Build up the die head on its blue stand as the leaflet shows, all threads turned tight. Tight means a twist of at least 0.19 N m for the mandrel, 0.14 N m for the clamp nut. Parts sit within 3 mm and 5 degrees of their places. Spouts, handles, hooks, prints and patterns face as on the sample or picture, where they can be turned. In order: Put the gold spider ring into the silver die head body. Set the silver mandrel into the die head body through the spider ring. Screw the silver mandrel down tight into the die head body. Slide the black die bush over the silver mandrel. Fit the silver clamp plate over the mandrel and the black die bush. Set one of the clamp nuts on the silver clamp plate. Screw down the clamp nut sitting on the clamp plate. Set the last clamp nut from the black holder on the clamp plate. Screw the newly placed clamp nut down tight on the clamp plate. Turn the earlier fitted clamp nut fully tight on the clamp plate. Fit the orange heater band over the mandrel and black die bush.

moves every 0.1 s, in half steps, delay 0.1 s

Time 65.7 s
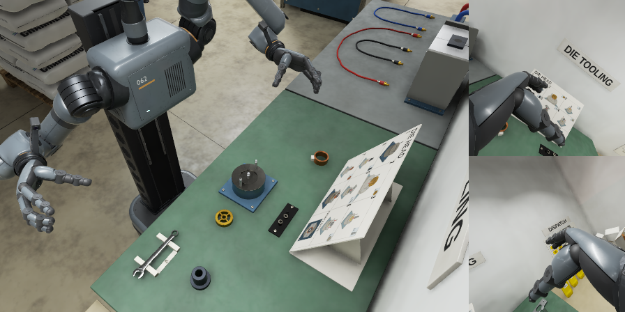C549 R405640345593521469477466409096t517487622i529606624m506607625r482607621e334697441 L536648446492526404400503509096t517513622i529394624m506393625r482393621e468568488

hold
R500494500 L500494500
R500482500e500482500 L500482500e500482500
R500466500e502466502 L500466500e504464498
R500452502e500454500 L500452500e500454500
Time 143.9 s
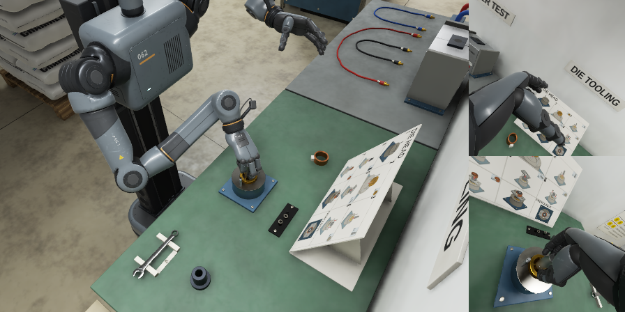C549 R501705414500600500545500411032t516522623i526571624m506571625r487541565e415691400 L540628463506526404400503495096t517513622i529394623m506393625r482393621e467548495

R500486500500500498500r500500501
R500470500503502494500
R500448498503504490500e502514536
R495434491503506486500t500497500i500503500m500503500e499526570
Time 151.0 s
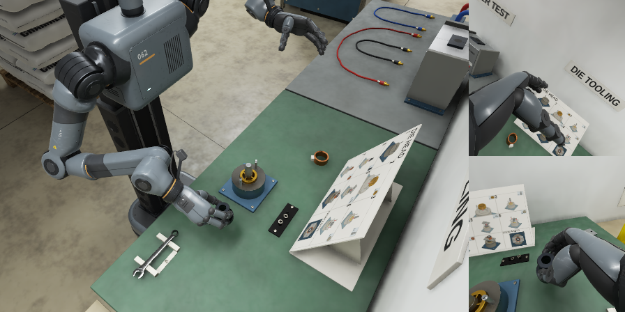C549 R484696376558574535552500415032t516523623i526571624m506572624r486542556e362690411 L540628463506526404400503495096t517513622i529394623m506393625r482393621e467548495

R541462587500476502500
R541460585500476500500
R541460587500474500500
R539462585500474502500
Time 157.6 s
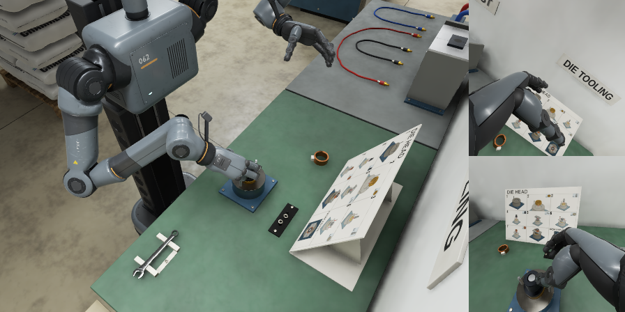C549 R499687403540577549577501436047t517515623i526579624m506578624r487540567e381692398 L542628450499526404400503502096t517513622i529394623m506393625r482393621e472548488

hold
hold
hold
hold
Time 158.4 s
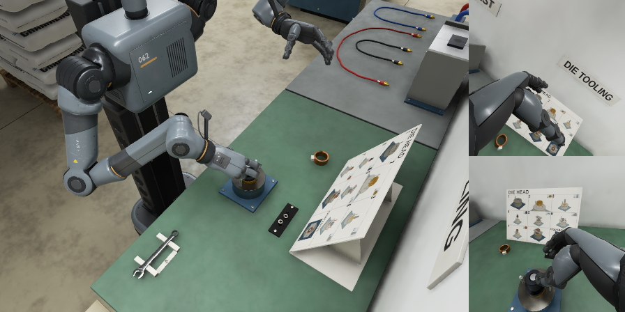C549 R499688402540578549577501436048t517514623i526579624m506579624r487540567e381692398 L542628451499526403400503502096t517513622i529394623m506393625r482393621e472548489

R497518431489496507500
R495524415487496509500
R496526403485496508500
R497528397483494510500
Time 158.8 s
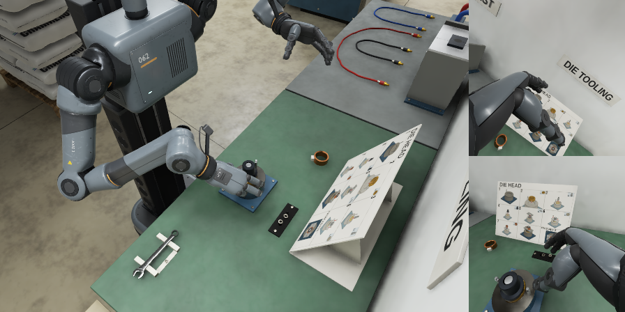C549 R498692385533584543579500439071t517503623i528591624m506591624r487540567e380687389 L542628451499526403400503502096t517513622i529394623m506393625r482393621e472548488

R497528397483494510500
R495528397483496510500
R495526399483496510500
R495526399483494510500
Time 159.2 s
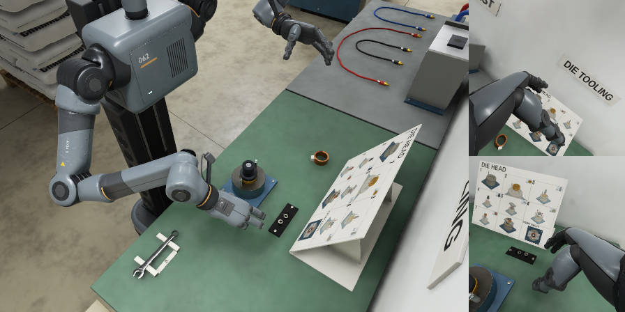C549 R497699363525591534582499442072t517503623i528591624m506591624r487540567e381681380 L542628451499526403400503502096t517513622i529394623m506393625r482393621e472548488

R497528399483494510500
R497530399483496510500
R497530399483496510500
R495528399483494510500
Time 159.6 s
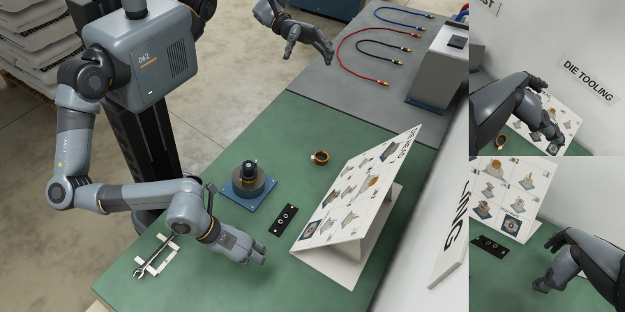C549 R496705340516596523584499446072t517503623i528591624m506591624r487540567e385675373 L542628451499526403400503502096t517513622i529394623m506393625r482393621e472548488

R495528399483494510500
R495528399483496508500
R497528401483496508500
R496526407483496508500
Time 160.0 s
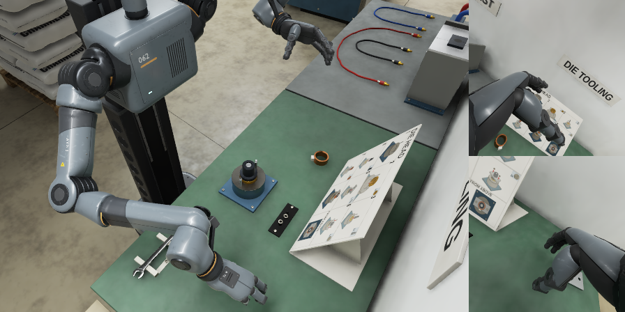C549 R495712318509599512587499450072t517503623i528591624m506591624r487540567e393670368 L542628451499526403400503502096t517513622i529394623m506393625r482393621e472548488

R497524413485496508500
R498520429487496509500
R498516443489496507500
R498512462492498503500
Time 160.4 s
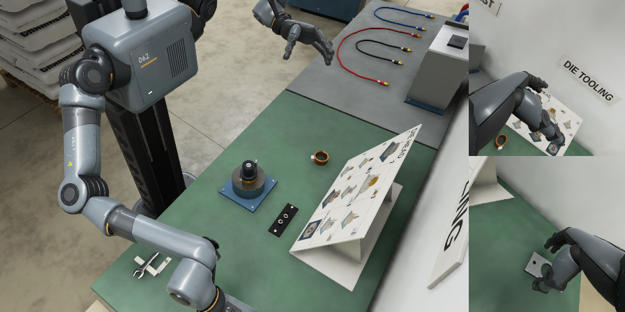C549 R494717301502600503588499453072t517503623i528591624m506591624r487540567e402665365 L542628451499526403400503502096t517513622i529394623m506393625r482393621e472548488

R499506474494500501500
R499502488
R500500496
hold
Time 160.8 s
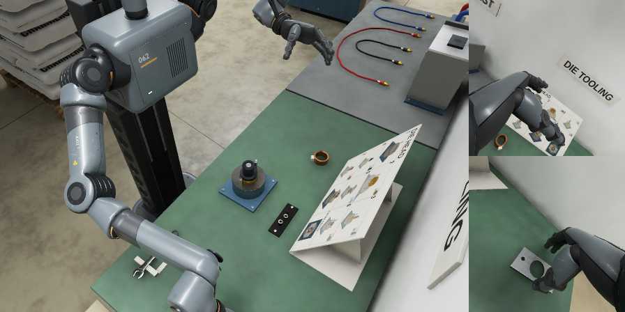C549 R493718295501600499589499454072t517503623i528591624m506591624r487540567e404664365 L542628451499526403400503502096t517513622i529394623m506393625r482393621e472548488

hold
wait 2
R498512502
R496524504
R496532504
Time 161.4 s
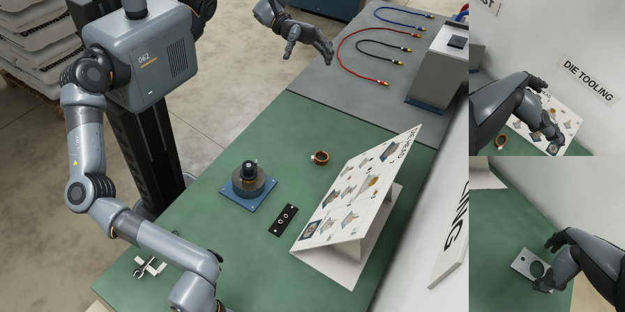C549 R493719296501600499589499454072t517503623i528591624m506591624r487540567e404665365 L542628451499526403400503502096t517513622i529394623m506393625r482393621e472548488

R498532502
R500528502
R500520500
R500510500
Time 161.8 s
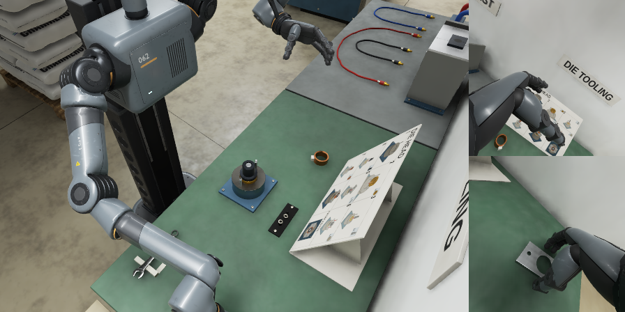C549 R493726296501600500589499454072t517503623i528591624m506591624r487540567e405667366 L542628451499526403400503502096t517513622i529394623m506393625r482393621e472548488

hold
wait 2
R498506500
R498508500t500505500i500496500m500497500
Rt500507500i499494500m500495500
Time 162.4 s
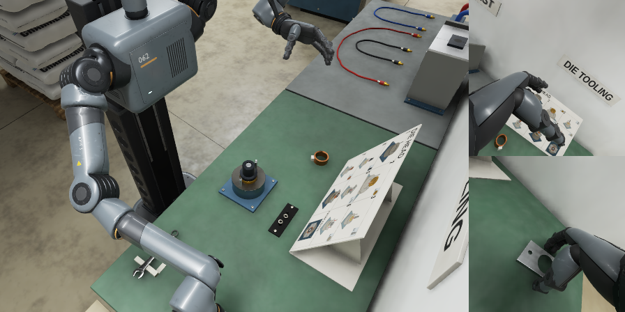C549 R493726296501600499589499454072t517502623i528591624m506591624r487540567e406667366 L542628451499526403400503502096t517513622i529394623m506393625r482393621e472548488

R500508500i499494500m500495500
Rt500507500i499494500m500495500
Rt500507500i499495500m500495500
Ri499495500m500495500
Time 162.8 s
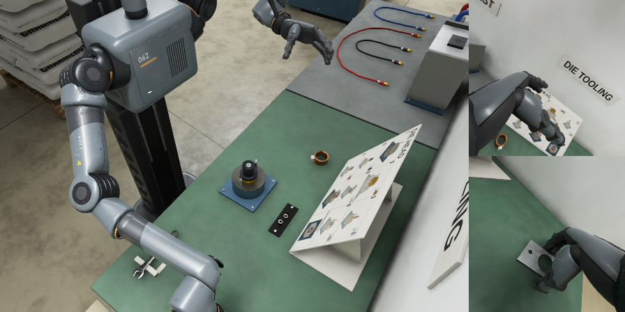C549 R492726296500600499589499454064t517504623i527584624m506585624r487540567e406667366 L542628451499526403400503502096t517513622i529394623m506393625r482393621e472548488

Rt500507500i500500501m500495500
Rt500507500i500501500m500495500
Rt501507501m500500501
Rt501507501
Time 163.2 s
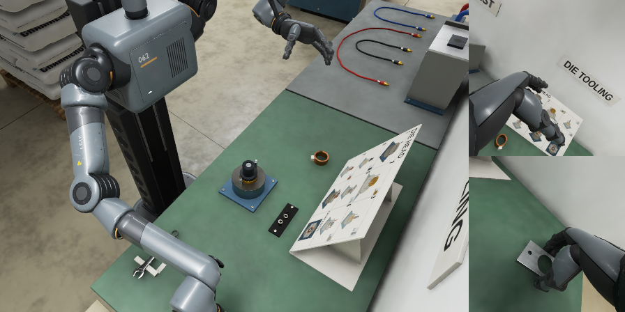C549 R493726296501600499589499454057t516507623i527582625m506580624r487540567e406667366 L542628451499526403400503502096t517513622i529394623m506393625r482393621e472548488

Rm500501500
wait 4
Rt501505500i500498500m500498500
Rt501514499i500494500m500494499r500501498
Rt502522497i499490499m500490497r500500497
R500508500t502524497i499490499m500490497r500500497
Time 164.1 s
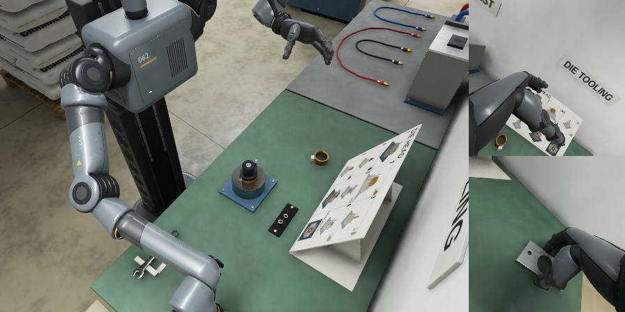C549 R492726296500600500589500454052t516510624i527580625m506579624r487540565e406666366 L542628451499526403400503502096t517513622i529394623m506393625r482393621e472548488

R500496500t502525497i499489499m500488498r500500497
R500482500m500488498r500500497
R502472498t502524496r500500497
R502466500m500487497r500500497
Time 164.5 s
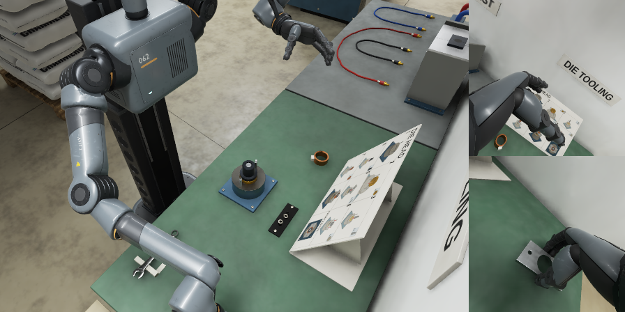C549 R493724296501600500589499454050t516512624i526579625m506579625r487540561e405666366 L543629450499526404400503502096t517513622i529394623m506393625r482393621e472548488

R500474502
Rr500501497
hold
hold
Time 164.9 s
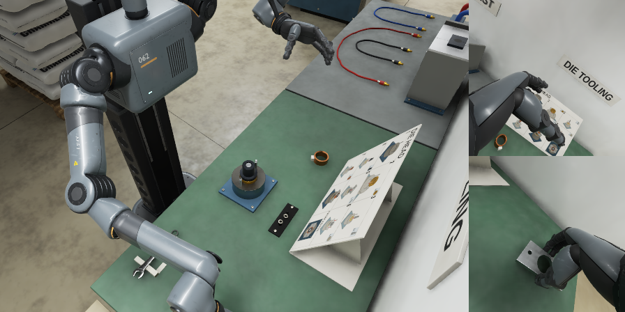C549 R493721296501600499589499454050t516512624i526579625m506579625r487541558e404666365 L542628451499526403400503502096t517513622i529394623m506393625r482393621e472548489

Ri499488498r500501499
hold
R500494502
hold
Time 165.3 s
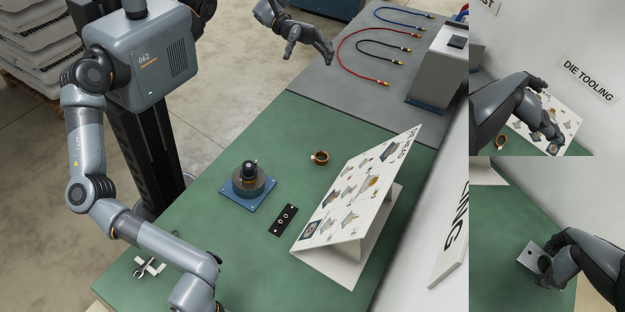C549 R493721296501600499589499454050t516512624i526579625m506579625r487542557e404666365 L542628451499526403400503502096t517513622i529394623m506393625r482393621e472548488

hold
hold
R500490516
R502484534
R504478559500502500500
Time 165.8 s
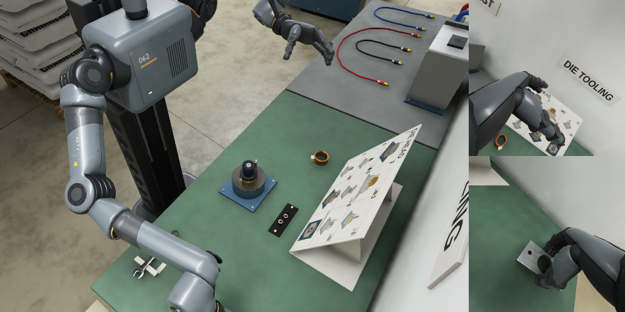C549 R493720298501600499589499454050t516512624i526579625m506579625r487542557e401667366 L542628450499526404400503502096t517513622i529394623m506393625r482393621e472548488

R504472577
R506466593500502500500
R509462606500504500500
R508460610500504500500
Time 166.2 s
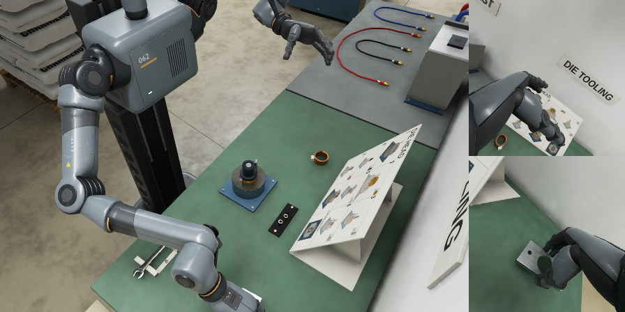C549 R494716312501600499588499452050t516512624i526579625m506579625r487542557e394670368 L542628451499526404400503502096t517513622i529394623m506393625r482393621e472548488

R508460610500504500500
R508460610e483512512
R508462610500502500500
R506462609500502502500
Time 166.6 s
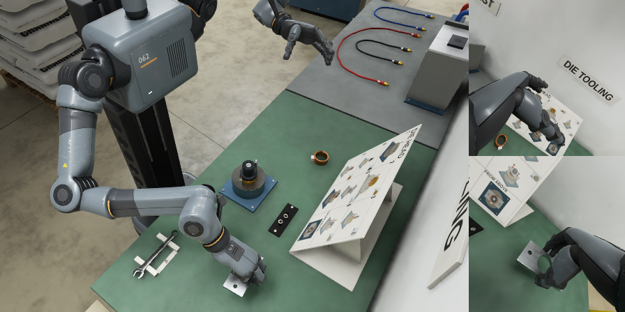C549 R496707336501600498586498450050t516512624i526579625m506579625r487542557e388674372 L542628451499526403400503502096t517513622i529394623m506393625r482393621e472548488

R506462609502504502500
R509462608
R510462610500502500500
R508460610500502500500
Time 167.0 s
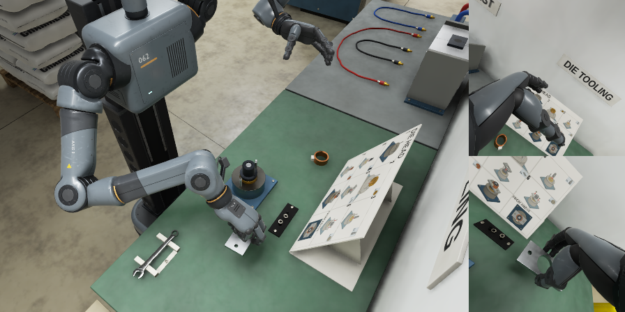C549 R498699362500600498585499447050t516512624i526579625m506578625r487542557e391679376 L542628451499526403400503502096t517513622i529394623m506393625r482393621e472548488

R507462607500504500500
R509462608
R509462608500502502500
R509462608502504502500
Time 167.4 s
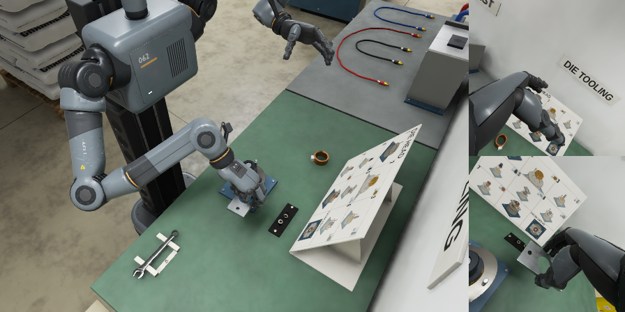C549 R500691385501600497584498445050t516512624i526579625m506578625r487542557e401682380 L542628451499526403400503502096t517513622i529394623m506393625r482393621e472548488

R509464608
R507474601500502500500
R506488591500502500500e554504524
R504518559500502500500e522506516
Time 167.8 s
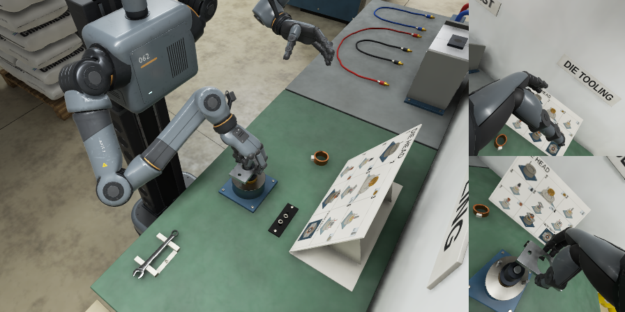C549 R501685407500600497582498443050t516512624i526579625m506578625r487542557e414684385 L542628451499526403400503502096t517513622i529394623m506393625r482393621e472548488

R501544524500502500500e491508509
R499546508e479508504
R498532500
R500514500
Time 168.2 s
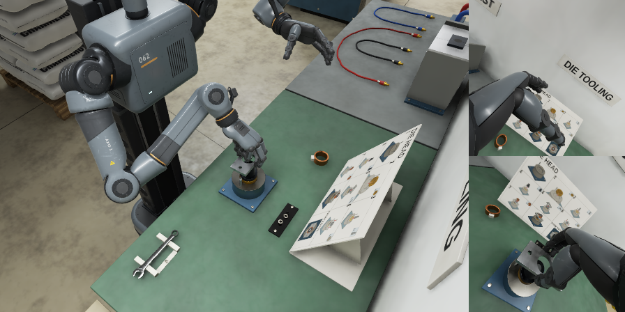C549 R502693413500600497582498442050t516512624i526579625m506578625r487542557e412685386 L542628451499526404400503502096t517513622i529394623m506393625r482393621e472548488

hold
R500498502
hold
hold
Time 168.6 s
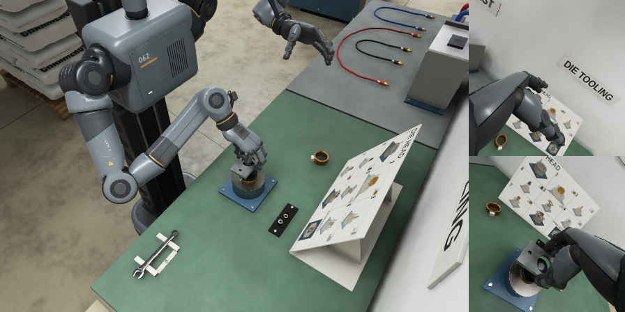C549 R502694413500600497582498442050t516512624i526579625m506578625r487542557e411685386 L542628451499526403400503502096t517513622i529394623m506393625r482393621e472548488

hold
R500506498500502502500
R502516496500502504500
R502520496
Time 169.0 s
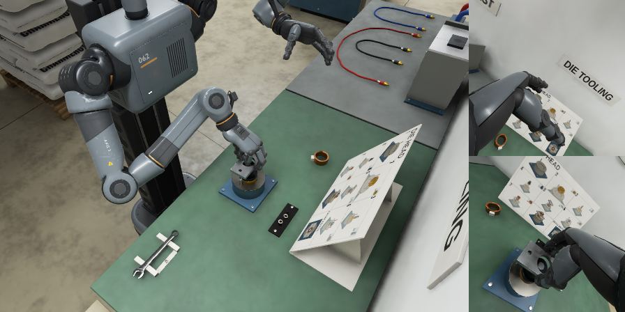C549 R502695413500600497581499442050t516512624i526579625m506578625r487542557e411685386 L542628451499526403400503502096t517513622i529394623m506393625r482393621e472548488

R500520498
R498522500
R498522500
R498522500
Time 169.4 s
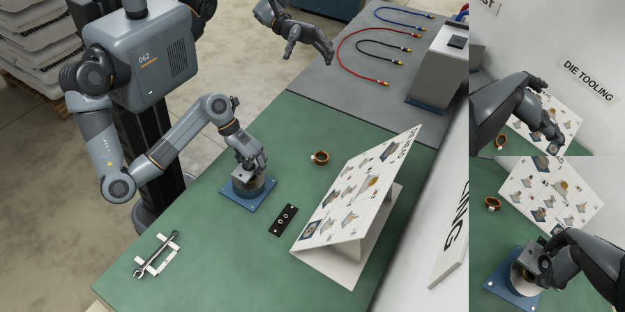C549 R502700412498600497581500442050t516512624i526579625m506578625r487542557e409686387 L542628451499526403400503502096t517513622i529394623m506393625r482393621e472548488

R500520500
R500524498t503525496m500488497r500501500
R500530498
hold
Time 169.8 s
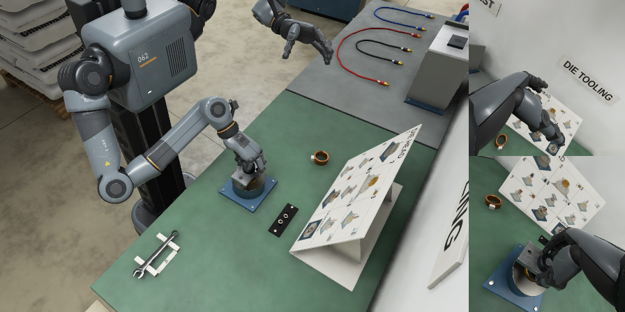C549 R502703412499600496581498442045t516513623i526574624m506576625r486542557e408687387 L542628451499526403400503502096t517513622i529394623m506393625r482393621e472548488

hold
R500512498
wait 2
R500506498
R500500498
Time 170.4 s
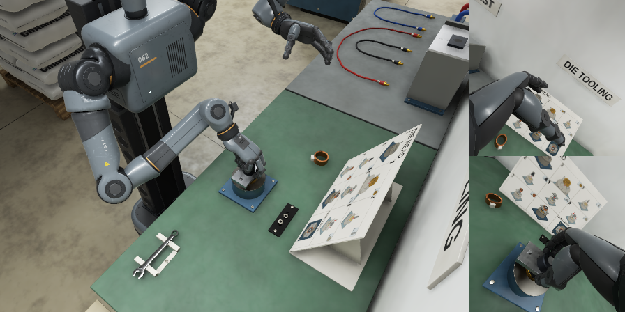C549 R502704413500600496581498442045t516513624i526574624m506576624r486543557e407687387 L542628451499526403400503502096t517513622i529394623m506393625r482393621e472548488

R500494498
R500490498
R500488498
hold
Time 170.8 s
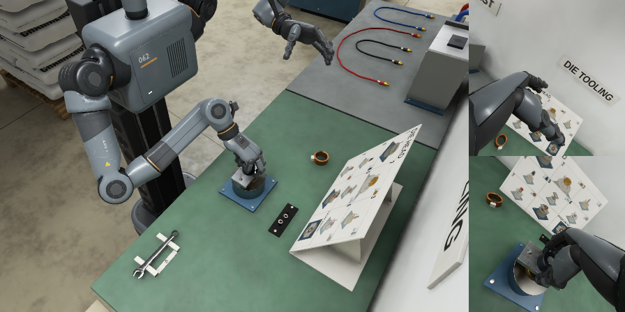C549 R502704413498600497581499442045t517514624i526575624m506577625r486543557e407687387 L542628451499526403400503502096t517513622i529394623m506393625r482393621e472548488

Rt502523496i500493499m500487496
hold
hold
R502496498498502498500
R500498500496504498500
